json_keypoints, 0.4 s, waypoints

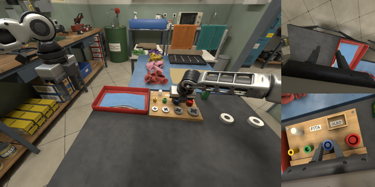R 563 -202 34, 42 -5 -91, -11 -99 0, 31. L 437 253 193, 0 -1 -100, 99 -10 0, 50. Base. Head 0 39. Camera 126 0 438, 78 0 -63, 0 -100 0
{"right": {"points": [512.8, -196.6, 142.4, 565.8, -176.6, 33.6, 560.2, -227.4, 33.6]}, "left": {"points": [437.5, 253.5, 312.6, 472.2, 249.1, 192.6, 402.2, 256.3, 192.7]}, "base": [0.0, 0.0, 0.000], "head": [0.000, 0.681]}

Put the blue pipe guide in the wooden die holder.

{"right": {"points": [512.3, -195.9, 140.4, 563.7, -191.2, 31.6, 561.6, -211.2, 31.6]}, "left": {"points": [437.4, 253.5, 312.7, 472.2, 249.1, 192.6, 402.2, 256.3, 192.7]}, "head": [0.002, 0.681]}
